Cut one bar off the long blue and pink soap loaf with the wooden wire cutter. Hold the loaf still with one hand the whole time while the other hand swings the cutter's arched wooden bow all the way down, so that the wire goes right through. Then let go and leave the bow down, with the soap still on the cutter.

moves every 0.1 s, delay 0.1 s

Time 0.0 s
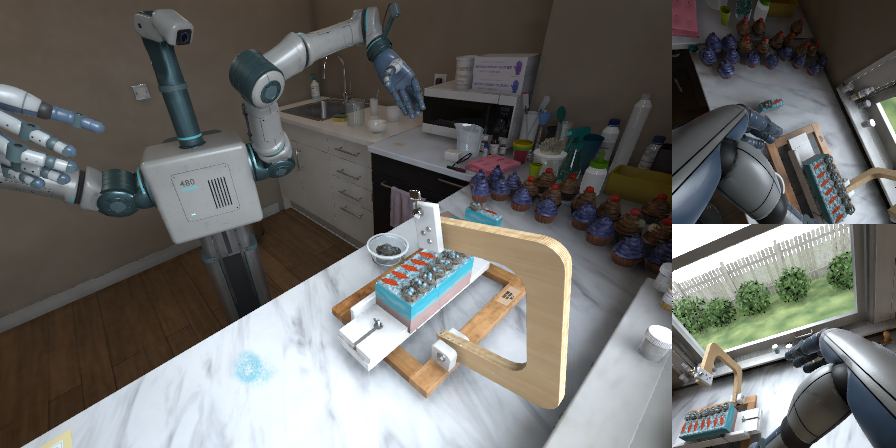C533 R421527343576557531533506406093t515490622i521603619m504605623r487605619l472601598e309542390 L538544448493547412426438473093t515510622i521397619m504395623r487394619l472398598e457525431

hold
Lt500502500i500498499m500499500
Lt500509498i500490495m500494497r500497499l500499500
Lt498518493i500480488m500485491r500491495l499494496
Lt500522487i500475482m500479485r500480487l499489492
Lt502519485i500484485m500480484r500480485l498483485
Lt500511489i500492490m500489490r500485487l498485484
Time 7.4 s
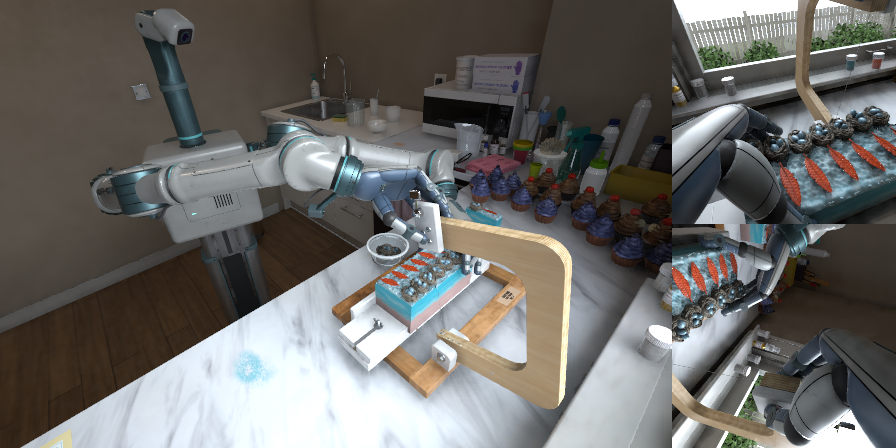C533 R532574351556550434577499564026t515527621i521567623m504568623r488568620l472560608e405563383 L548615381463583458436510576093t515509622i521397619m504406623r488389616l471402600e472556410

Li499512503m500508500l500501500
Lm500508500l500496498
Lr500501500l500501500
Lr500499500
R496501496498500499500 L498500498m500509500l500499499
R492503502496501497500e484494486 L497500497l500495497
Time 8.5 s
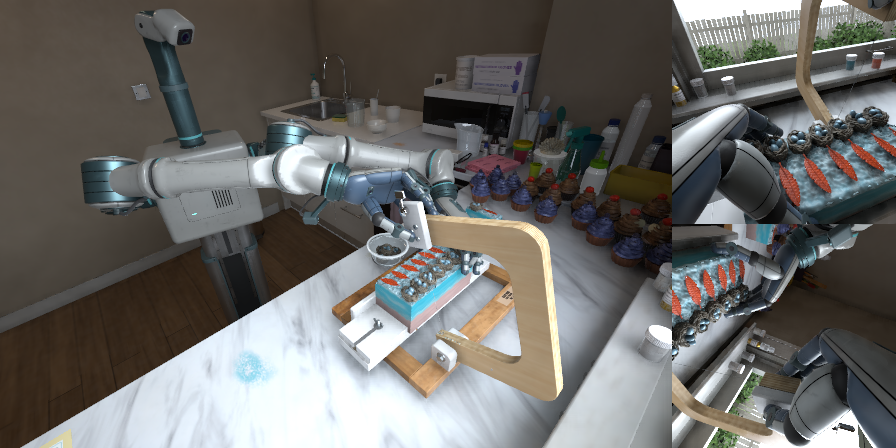C533 R527577356559537428577501564026t516526621i521566623m504567623r488567620l472560608e394552379 L548615381463583458436510576091t514508622i521398620m504406623r487391617l471397597e471556410

R484514513494499494500e483519477 Lr500499500l500499500
R484514513493500493500t503523492r500497499e485537472 L497501497
R484515513492500492500e486547474
R482519514490500490500 Lr500502501l500502501
R482518514490501490500 Li500510503r500504501
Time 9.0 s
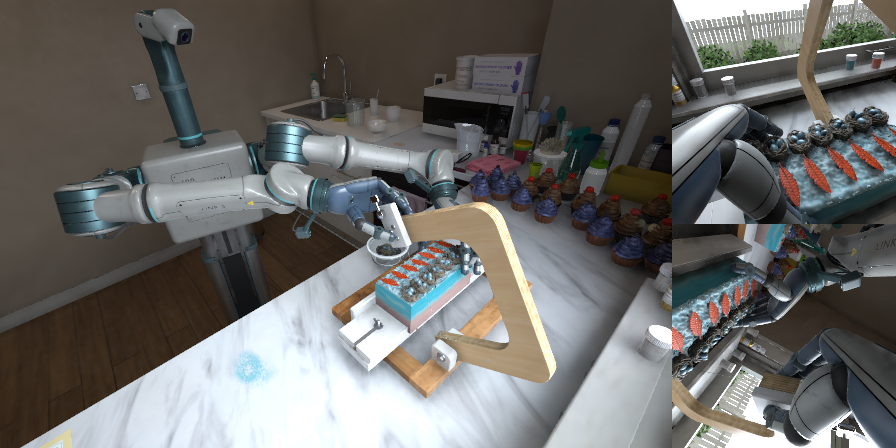C533 R521582364563521425577500564026t515525621i521566623m504567623r488567619l472560608e387566369 L548615381463583458436510576091t514508622i521398619m504406623r487389616l471396597e471556410

R487513508493501493500
R492508507496500496500e496527496 Lr500502501l500499499
R495506512497498497500e499556502 Li500511503r500498499
R493505507497499497500e501584513
R492504499498500497500t504523493i499486497r500499500e499567515 Lt503474502m501508500r501500500
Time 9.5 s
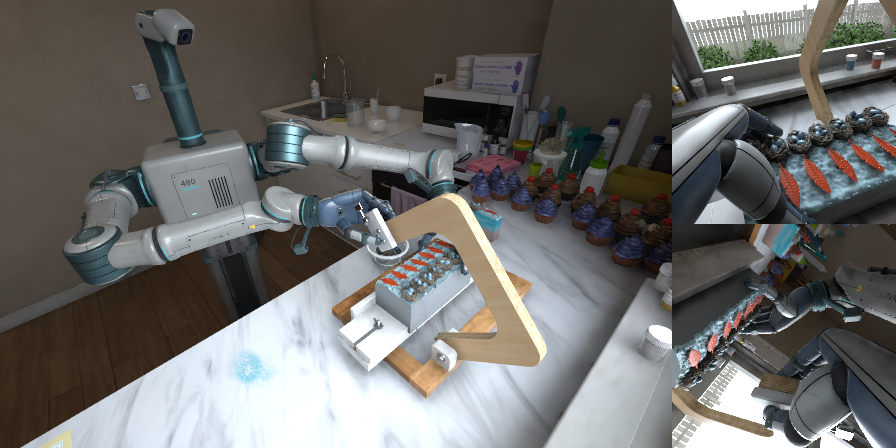C533 R516589371565504424576500565026t515524622i521564623m504566623r488566619l472560608e385599367 L548615381463583458436510576091t514509622i521398619m504407623r487390616l471397597e471556410

R494501497498501498500t504524492e498531509 Lr501499500
hold
Rt503521493
Rt503520493 Lr500502501
Rt503519494i500485497r500497499 L497501498e501491505
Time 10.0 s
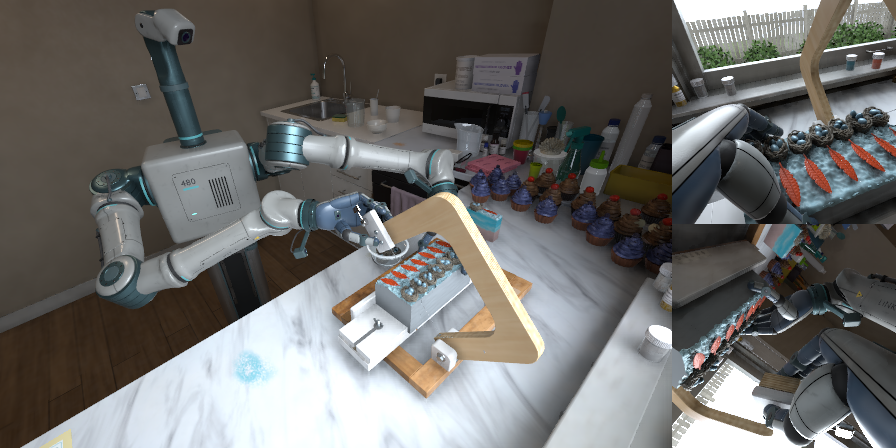C533 R516589371564502423577500564026t516526622i521566623m504567623r487568620l472560608e385607369 L548615381463583458436510576091t514509622i521398619m504407623r488389616l471397597e471556410

Le505477514
Le508469521
Le509468525
Le511471527
Rt503520493r500498500 Le512473530
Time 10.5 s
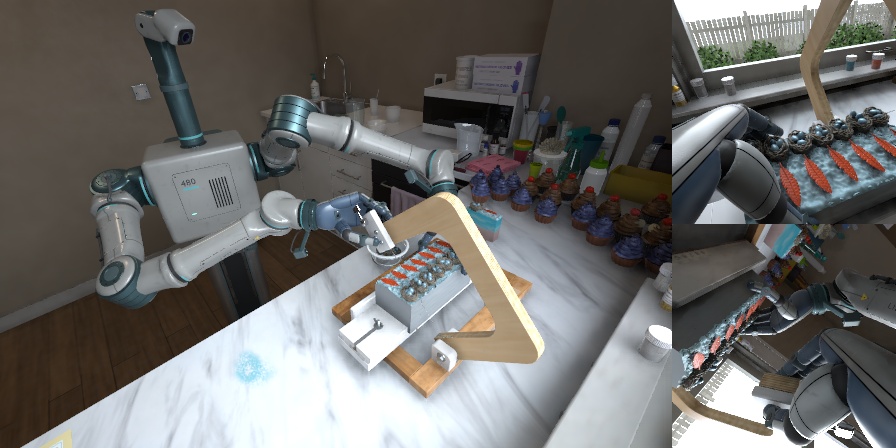C533 R516589371564502423577500564026t516526622i522566623m504567623r487568619l472560608e385607369 L548615381462582458436510576091t515509622i521398619m504407623r488390616l471397597e475544418

Le513476533
Rt503521493i499484496m500492497 Le512481531
Rr500496499
R496500497 Li499510503r499502501
Ri498483496m500491497
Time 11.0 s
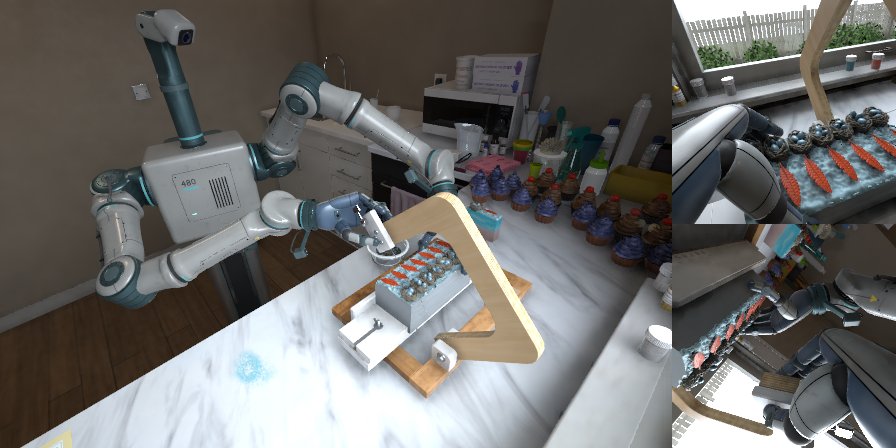C533 R516589371564502423577500564026t516526622i522567623m504568623r487568620l472560608e385607369 L548615381463583458436510576091t515509622i521398619m504407623r488390616l471397597e481533432

Rt503521493i498482496
Ri499482496
R497500499t502512496i500490498m500495498r500498500
R497500501t500501500i501499500m500499500r501500500e501506503
R494499506502500501500t500498500i500503500m500502500r500502500l500502500e501508504
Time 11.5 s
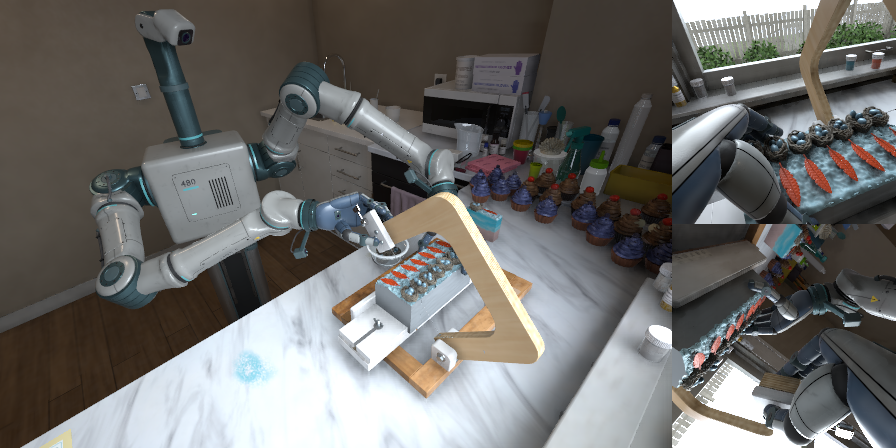C533 R516589371564501423577501564027t515526622i521567623m504568623r487568620l472560608e385607369 L548615381463583458436510576091t514509622i521398619m504407623r487390617l471397597e481533433

R487498514503500502500t500497500i500505500m500504500r500504500l500505500e497505501
R478493521506500504500t500492499i500511499m500509499r500509500l501511500e495499497
R470485527509500508500t500489499i500512499m500511499r500510500l500518499e495493494
R469476527512500511500t500493500i500508499m500508499e502485495
R477468520513500512500t500498501i500503500m500503500l500511498e509475496
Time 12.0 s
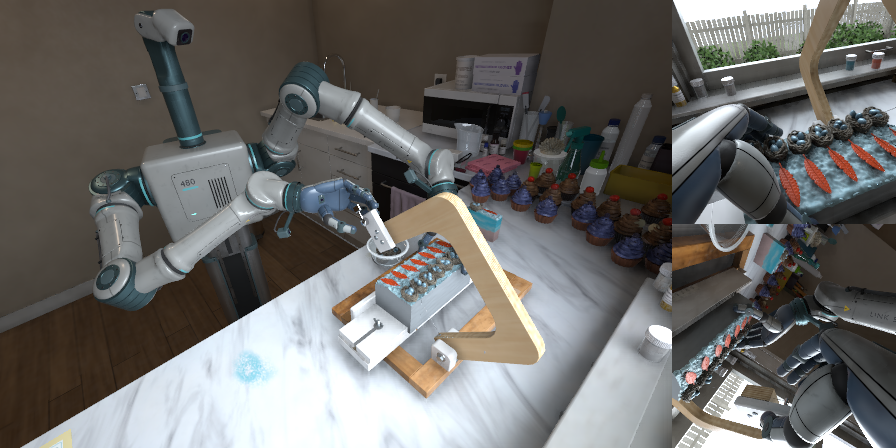C533 R504584383563519424577500564049t515515621i521580623m504579623r487579620l472577607e384606369 L548615381463583458436510576091t514508622i520398619m504407623r487390617l471397597e481533433

R487462511514500512500i500499500e516467499
R499461499514500512500t500501500l500502500e520462503 Lt504474503
R510461489514500513500e522459507
R521467480514499513500e521455510
R528477475514499511500e517451512 Le500500499
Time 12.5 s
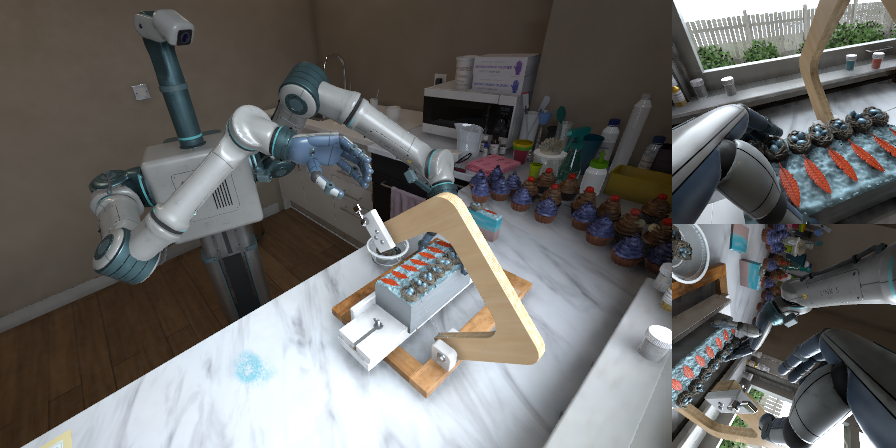C533 R506566381554552434577501564048t515516622i521579623m504579623r487580620l472581607e395585371 L548615381463583458436510576091t514508622i520398619m504406623r487390617l471397597e481533433

R532487470512500510500e515453516
R532496469511500508500e518461522
R529503472509500506500e518469525
R523506477506500504500e517477525
R512504486
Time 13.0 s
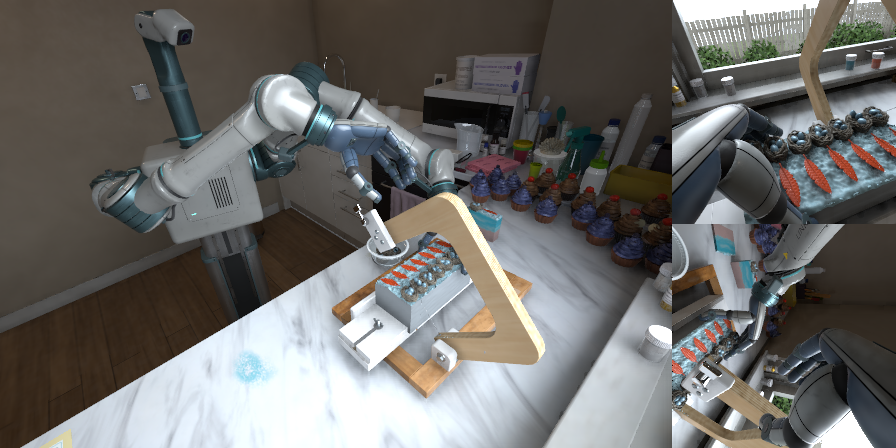C533 R521565367545571446577500564048t515516622i521579623m504579623r487580620l472581607e405565382 L548615381463583458436510577091t514509622i521398619m504407623r487390617l471397597e481533432

hold
hold
hold
hold
hold
hold
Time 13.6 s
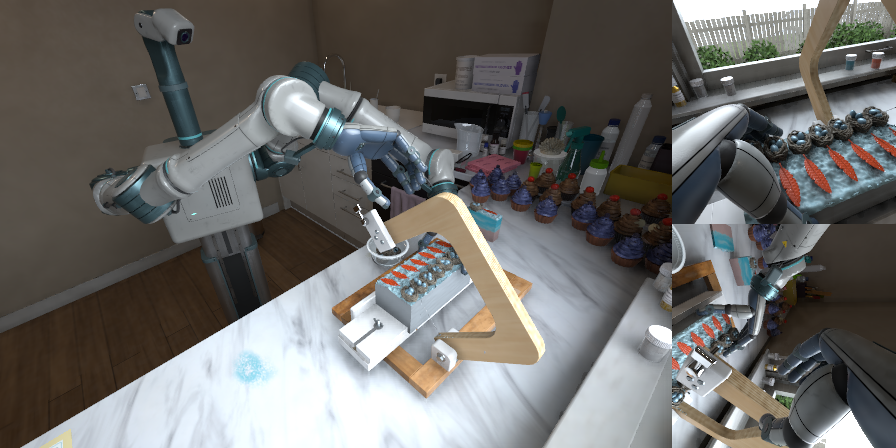C533 R522565365545571446577500564048t515516622i521579623m504579623r487580620l472581607e405564383 L548615381463583458436510577091t514509622i521398619m504407623r487390617l471397597e481533432

R499501498
hold
R499500499
hold
Rt500501500i500499500m500499500r500498500l500499500
R501503497t500504500i500495500m500495500r500494500l500495501
R504509493499500499500l500496501e500499500
R507514491t500504500i500495500m500495500r500494500e499501501
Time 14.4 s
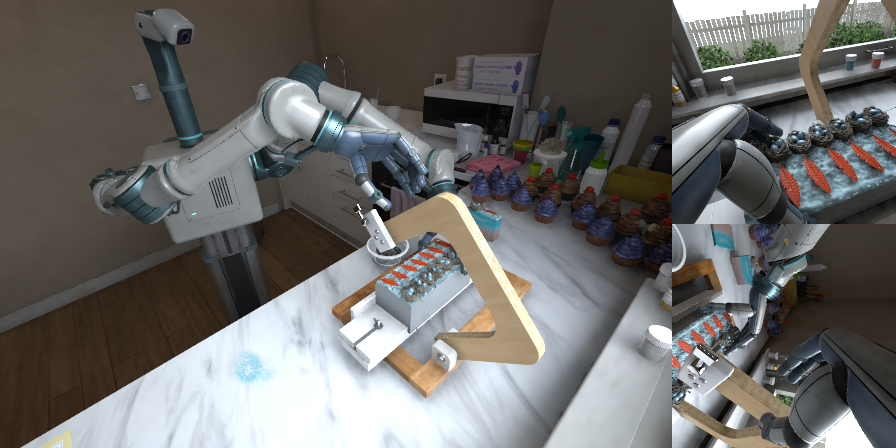C533 R523567364546570445577500564042t515519622i521575623m504575623r487575620l472578607e405565383 L548615381463583458436510577091t514509622i521398619m504407623r487390617l471397597e481533432

R507514489499500499500i500496500m500495500r500494500l500495501 Lt503474502i500509503m500508500
R507512491499500498500t500503500i500496500m500495500r500494500l500495500
R506510493t500504500i500496500m500495500r500494500l500495500
R503507494499500499500t500504500i500496500m500495500r500494500l500495500
R502503496t500504500i500496500m500495500r500494500l500493500
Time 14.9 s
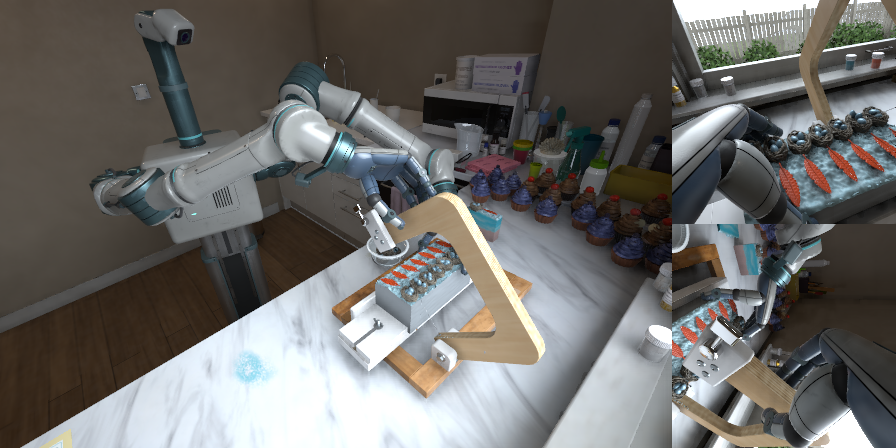C533 R526573360547568444577500564032t515523622i521570623m504569623r487567620l472572608e407566384 L548615381463583458436510577091t514508622i521398619m504407623r487390617l471397597e481533432

Rt500504500i500496500m500495500r500494500l500493500
R500500499t499505500i500496500m500495500r500494500l500494500
Rt499505500i500496500m500495500r500499499l500496500
Rt500505500i500496500m500495500l500496500
R496501501t500505500i500495499m500499500l501496500
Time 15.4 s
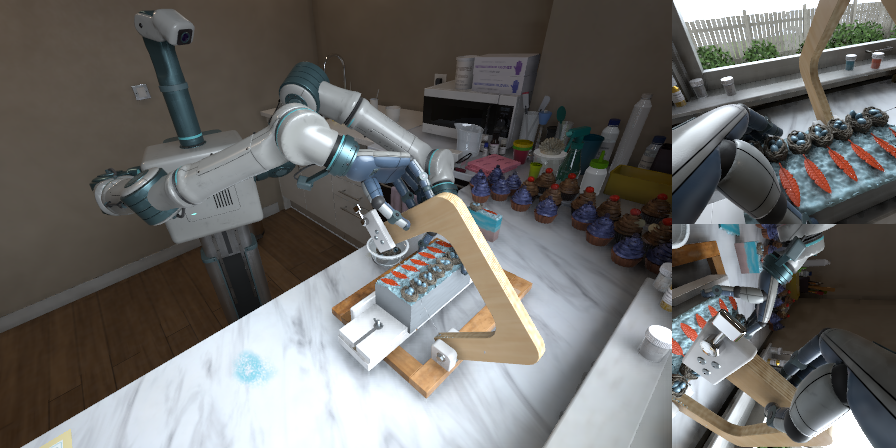C533 R527573359547568444577500564018t515529622i521563623m504562623r487562620l472562608e408567385 L548615381463583458436510577091t514508622i521398619m504407623r487390617l471397597e481533432

R493503505499500499500t500505500i500495499l501496500
R489507509498500498500t500501499i500501500m500498499l501500500
R486510512498500498500t503518493i499492498m500492497r501498500l500499500e480510477
R483514515497500498500t505533483i499482495m501487495r501496499l500497500e478511477
R483516517497500497500t507541476i499475491m501483493r501494498l500495499e480509480
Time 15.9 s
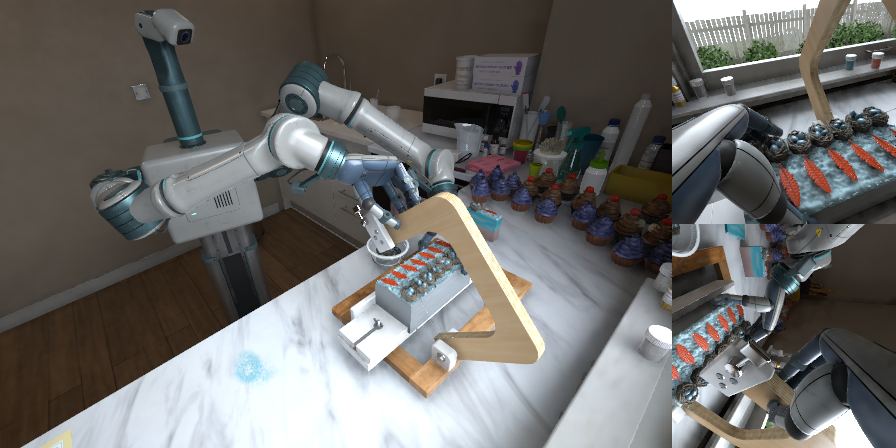C533 R522577365549564441577500564014t514533621i521562623m503562624r488563620l472560608e399570375 L548615381463583458436510577091t514509622i521398619m504407623r487390617l471397597e481533432

R481519519497500497500m501483492r500492498e478509481
R482520519497500497500t508540476i500474490m501482492r500493498e480510484
R483521517497500497500l500501500
R483523517498500498500t510541475r501493498l501503500
R483526516499501499500
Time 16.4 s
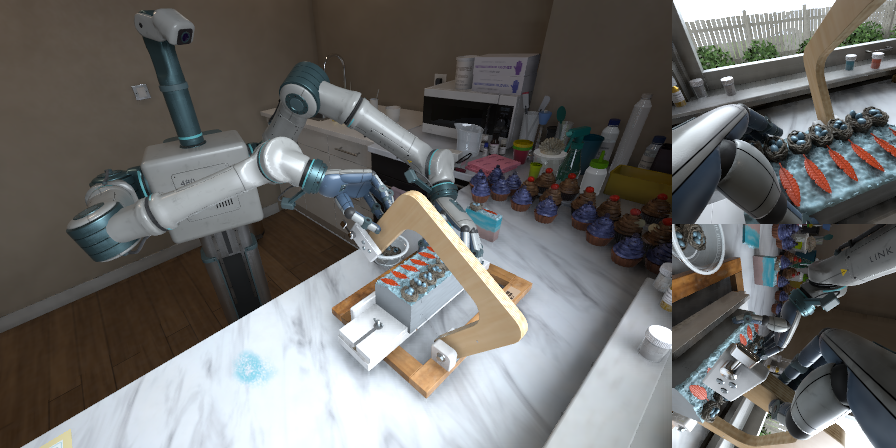C533 R514587375554554436576500565013t512533622i518561622m502561624r487562619l472556607e388575367 L548615381463583458436510577091t514509622i521398619m504407623r487390617l471397597e481533432

R484528515499501499500e490514493
R486531514499501499500l501505501e491518494
R487532512499501500500e493520495
R488535511499501500500
R490536509500501501500t510541474i502475491m502483492l503504501
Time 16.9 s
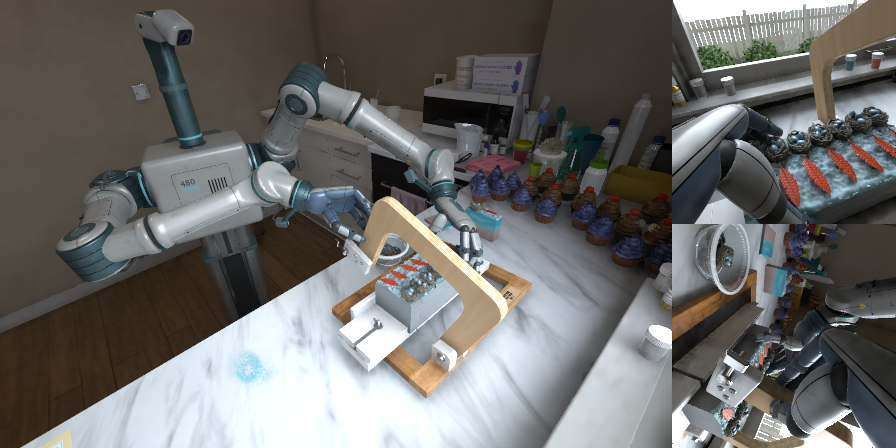C533 R507598383558545432576499565013t511534622i518561622m502562624r487562620l469556607e383585364 L548615381463583458436510577091t514508622i520398619m503406623r487390617l471397597e481533432

R492537507501501501500
R494535504501501502500
R497532501501502503500l505503501
R500526498502502504500
R502521495503502504500e501510502
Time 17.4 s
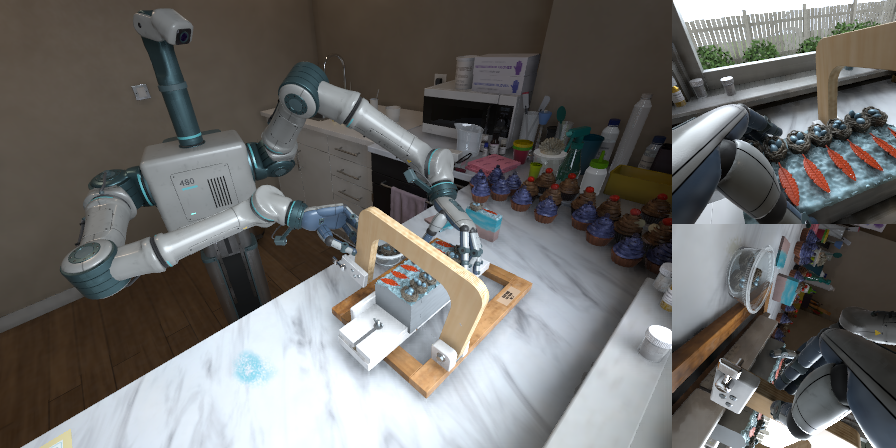C533 R503610388560539431576499565012t510533622i517559622m502560624r487561619l470557608e381594364 L548615381463583458436510577091t514508622i520397619m503406623r487390617l471397597e481533432

Rl502499500
R503509492
hold
Rt511541475i502484493m503485493l501497500
R503505493t505522491i501493497m502493497r500497499l500499500
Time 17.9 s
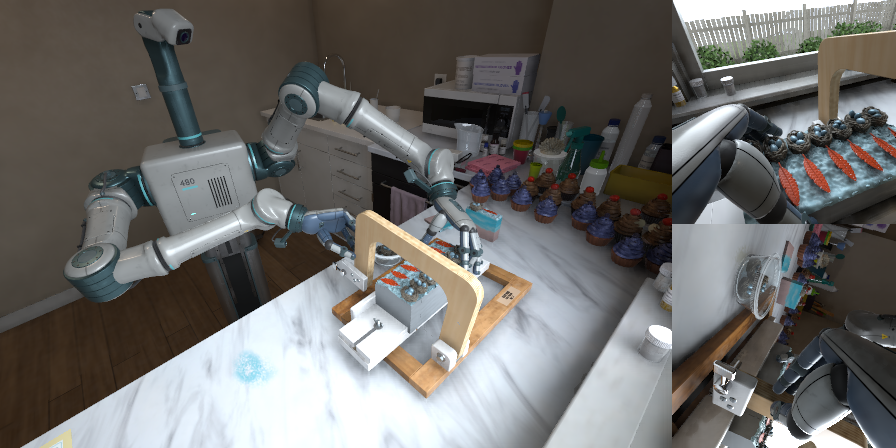C533 R503612388560541431576499565009t510533622i518553620m502560624r487561619l472557608e380595364 L548615381463583458436510577091t514508622i520397619m503406623r487390616l471397597e481533432

R502500495t500499500i500501500m499500500r500501500l500501500
R501497496t500498500i500502501m499502500r500503500
R500495498t500496500i499504501m499504500r500504500l500505500
R500493498t502490499i499513502m500510499r500511500l500515500
R500493498t504490500i500517502m500511499r500511500
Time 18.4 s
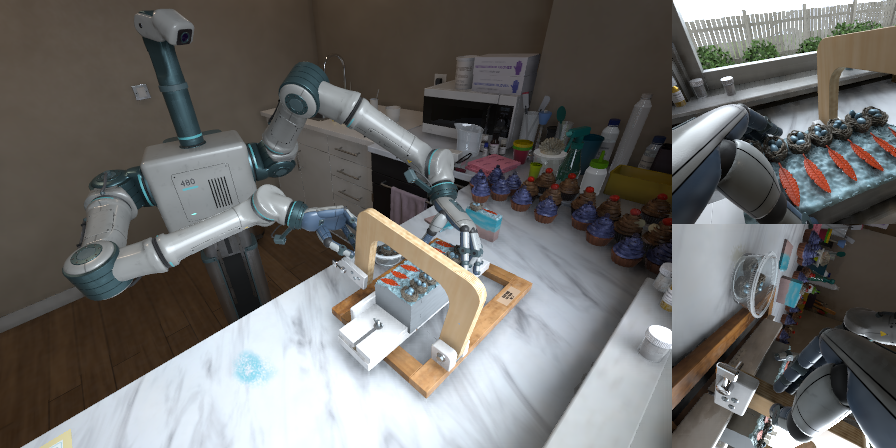C533 R503609388558542431577500564019t510528622i518557621m502566624r487566620l471563608e381593364 L548615381463583458436510577091t514508622i520397619m503406623r487390617l471397597e481533432

R501494497t504494500i503520501m502507499r500506500l500511500
R502496497t503499500i504510500m502502499l501504500
R503498496i503502500m502499500
R504499494t501502500i501497500
R503500495
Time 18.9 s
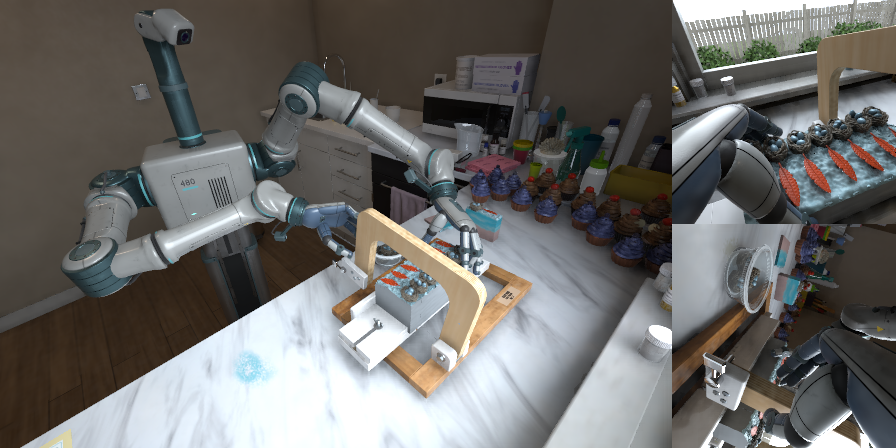C533 R504607386558543430577500564035t514523621i521573623m504572623r487573620l472574608e382591364 L548615381463583458436510577091t514508622i520397619m503406623r487390617l471397597e481533432

hold
R500500499
hold
Rt501500500i500498500m500499500r500498500
R503500496t501504500i500494500m500495500r500495500l500497500
R508501490m500495500r500495500
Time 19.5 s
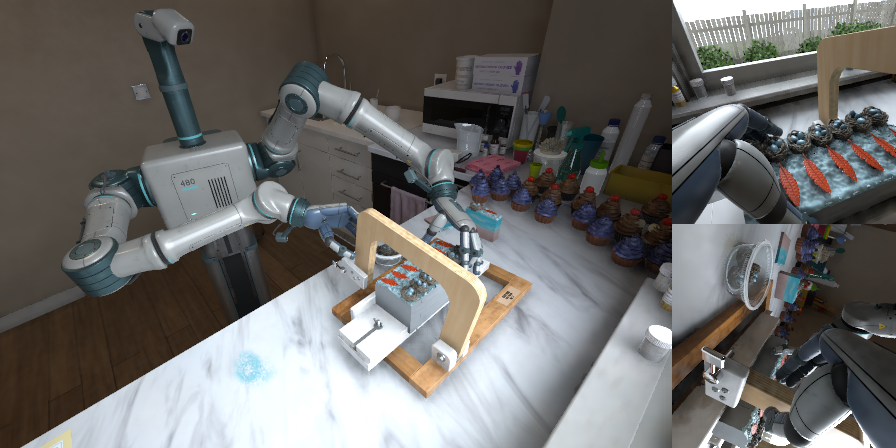C533 R505607385558543430577500564031t515524622i521570623m504571623r487571620l472573608e382591364 L548615381463583458436510577091t514508622i520397619m503406623r487390617l471397597e481533432

R509501488t500504500i500494500m500495500r500495500l500497500
R506501491t500504500i500494499m500495500r500495500l500496500
R502501495i500494499m500495500r500495500l500495500
Rt500503500i500495499m500495500r500494500l500495500
Rt500504500i500502500m500495500r500494500l500495500
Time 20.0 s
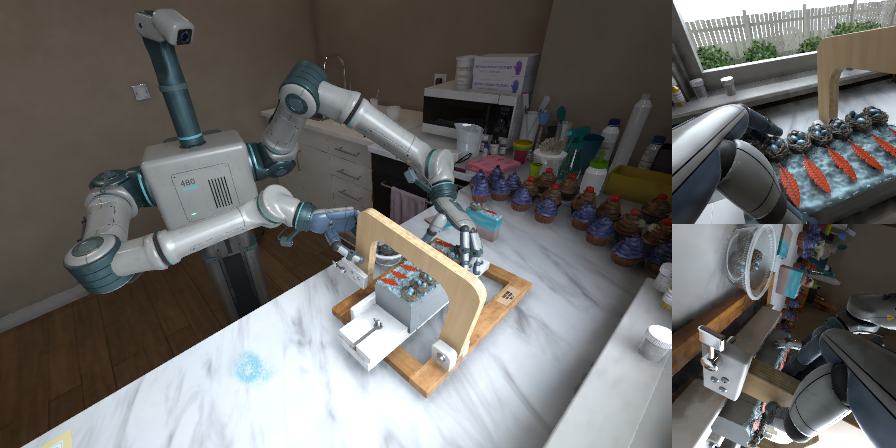C533 R508608382558543431577500564018t515530622i521562623m504563623r487563620l472566608e383590364 L548615381463583458436510577091t514508622i521397619m503406623r487390617l471397597e481533432

Rm500499499r500499500l500495500
R499502498t500501500i500501500m500499499r501498499l500494500
R498505499499500499500t502518493i500490498m500494497r501495498
R497507500t504533483i499481494m500488495r501493498l501497500
R497508500t506540476i499477492m501485494r501492497l502496499e497511500
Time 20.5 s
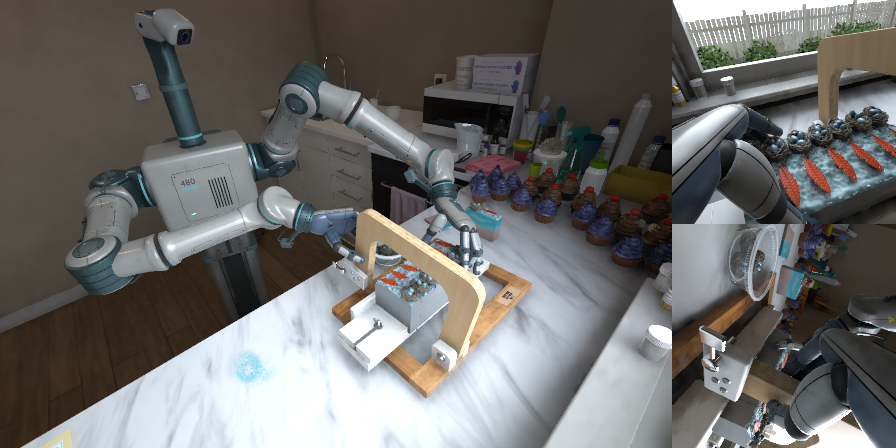C533 R508609382559541430577500564014t515533621i521561622m504562623r487562620l471562608e383591364 L548615381463583458437510577091t514508622i521397619m503406623r487390617l471397597e481533432

R497509501500500499500m501486494e499511501
R496510501t507539476i499478492m501485494l502494499e497510500
R496512501500500499500l502497499
R497512501i500477492
R497511501500501499500t510539476i504477492
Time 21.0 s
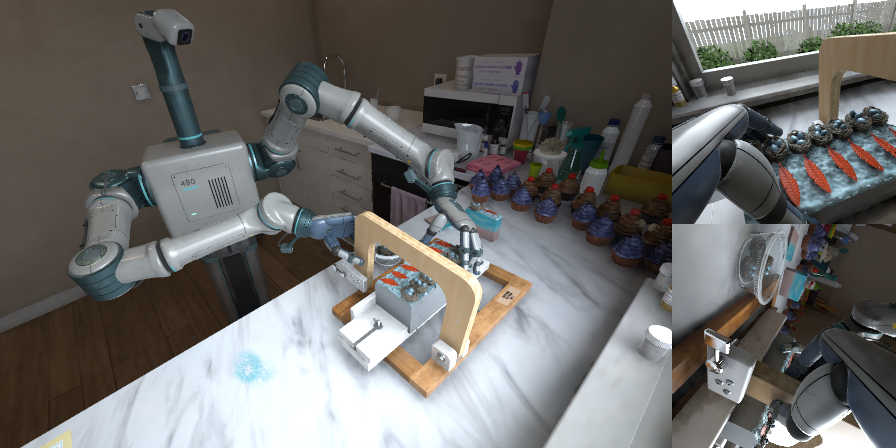C533 R507612383559539430576500565013t512533621i517561622m503561623r487562619l471562608e382595364 L548615381463583458437510577091t514508622i521397619m503406623r487390617l471397597e481533432

R497511501l502499500
R497511500500500499500
R498509500500500499500t509539476r500494498l499499500
R498507499500501499500
R498507499500501499500l498497500
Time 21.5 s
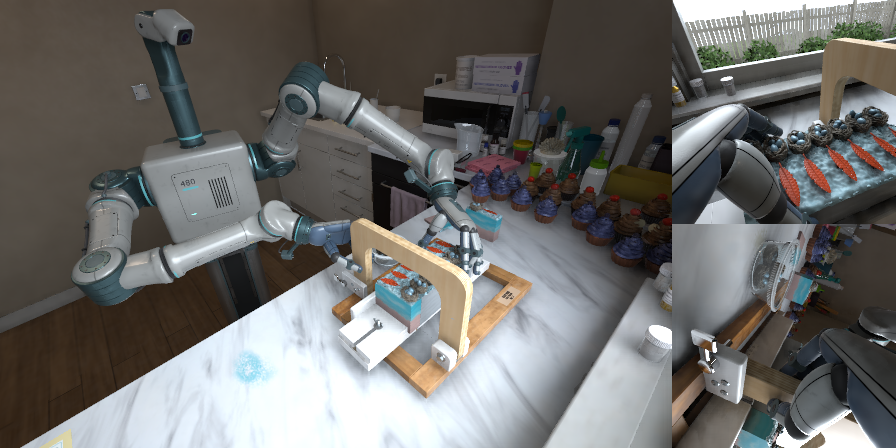C533 R506617384560537429577500564013t515533621i523561622m504561623r487561619l473562608e381599365 L548615381463583458437510577091t514508622i521397619m504406623r487390617l471397597e481533432

R498509499500500499500l499498500 Lt503476502i500509503m501509500r499502501
R498511499
R498511499l502496499
R498511499t508539476m502486494r501494498l502496499
hold
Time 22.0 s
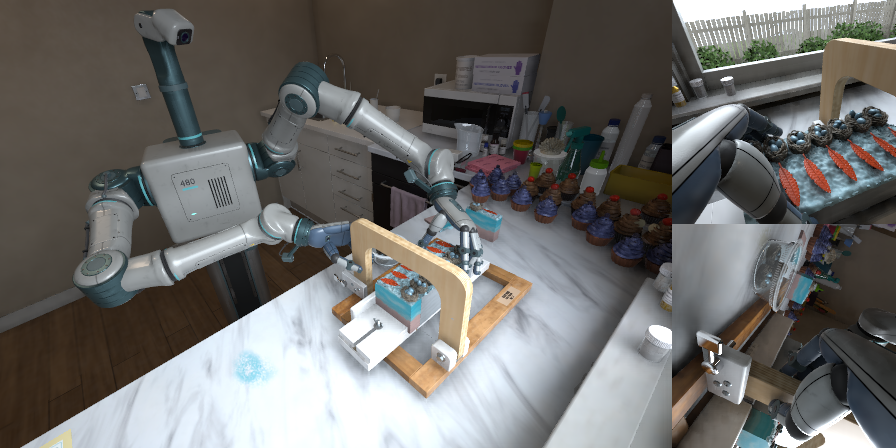C533 R506618384560535428576500564013t512533621i523561622m503561623r487562619l471562608e381600365 L548615381463583458437510577091t514508622i520397619m504406623r486390617l471397597e481533432

Rl502498500
L500500499500500500500
hold
Rl501495499
hold
hold
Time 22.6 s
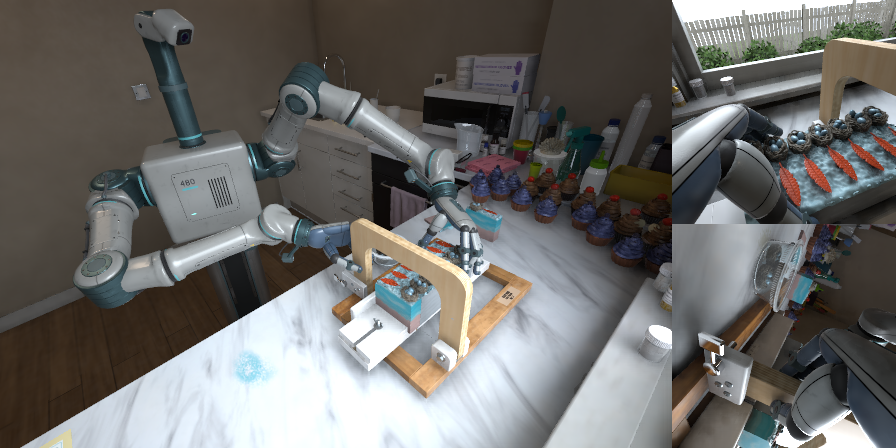C533 R506618384560535428577500564013t511533621i523561623m505561623r487562619l472562608e381600365 L548615381463583458437510577091t515508622i521397619m504406623r486390617l471397597e481533432

Rl502497500 L500500499500500500500t502476502r501502501
hold
hold
Rl501494499
R498508499t506528487i497485495m499490496r501496499l501496500 Lt501484502i500506502m501506500
R498503500t501507498i499496499m500498499r500499500l500499500 Lt500496501i500501501m500501500r500501500
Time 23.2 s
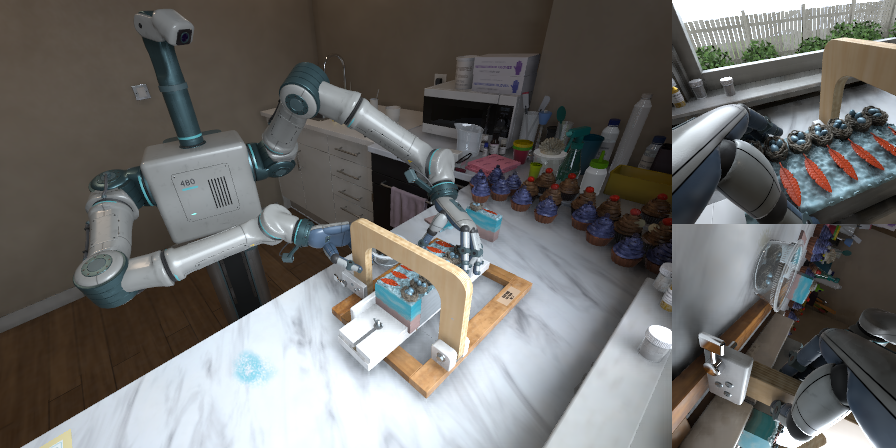C533 R506618384560535428577500564013t511533621i523561623m505562623r487562619l471562608e381600365 L548615381463583458437510577092t515508622i521397619m504406623r487390617l471397597e481533432

R497500501t500498500i501501500m500502500r500502500l500502500 Lt500502499i500499499m500498500r500498499l500498499
R496498502t501496500i501503501m501503500r500504500l499506500 L498501499t500503498i500496498m500496500r500496497l500496497
R495498504t501494500i501506501m501506500r500505499l500508500 L498499500499499500500t499505497i500490495m500490500r500493496l500493495
R493496506t503482500i500517500m500513499r500518499l501518498 L500495502t501514494i500483488m500474490r500478483l498485487
R490494510t503474501i498528499m500526499r500526500l501523495 L503490505t500518491i500483486m500474486r501484487l499488489
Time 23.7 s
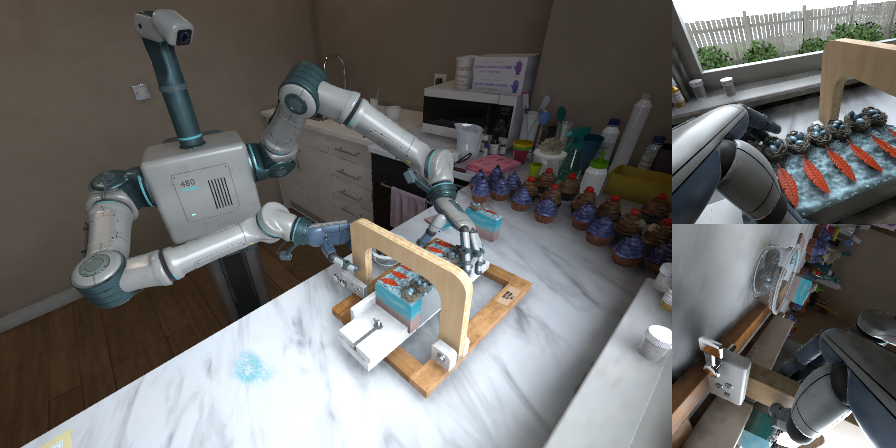C533 R504617386560536429577500564029t511526621i524569624m505569624r487570619l471572608e380600365 L548614381463583457436511576093t515516619i521387614m504395622r487381611l471389591e481533433

R486490516501500501500t503479500i498522498m499521499r500521500l500518496 L506484510t499513491i500490491m500481488r501493494
R481483521503501502500t502488500i498511498l501511497 L508477514500500499500t500505494r500503502l500498498
R474473523507502504500i499502500e497492497 L508469519498500497500t500500497r500504504
R471466520511502506500e497485496 L506464524497500495500t501500499i500500501
R473461510514503508500e495479494 L503461528496499493500
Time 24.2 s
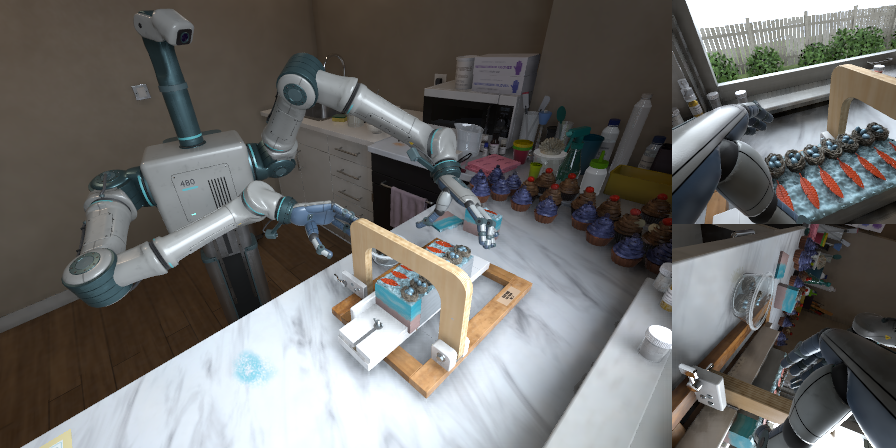C533 R493606397557546432578497563071t515505622i521591622m504590623r487591619l472591604e378595363 L552600390467583455437516576093t515529610i521377605m504376610r487375606l470381584e479527439

R478461497516503509500 L498463528496499492500
R481461487517503509500 L494464528495499490500
R483463483516503509500e488475495 L491469527494499489500e477487509
R487470485513503507500 L491476522495500490500e480494498
R492480488509502505500 L493485514497500493500e486498495
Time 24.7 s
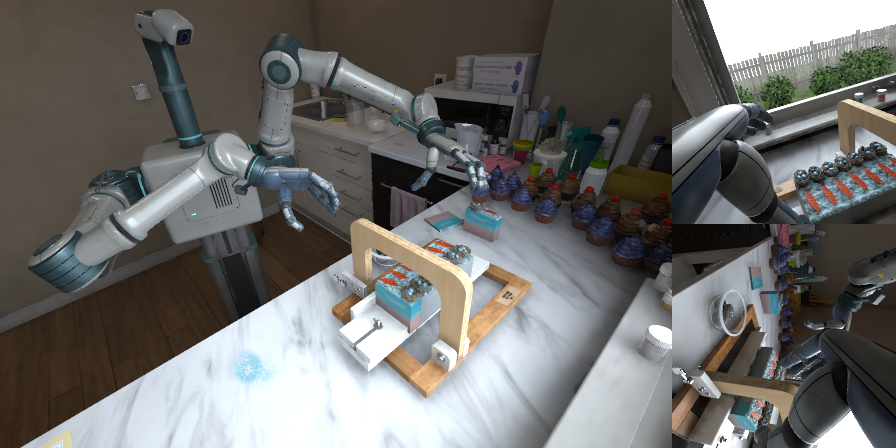C533 R482588393546570445582492557071t515505622i521590623m504590623r487591619l472591603e373584360 L550583403482583447439533572093t515529610i521377606m504376610r487375606l470381584e470519447

R497490493505501502500 L497494506498500497500e494499497
hold
R501500500500500500500
hold
hold
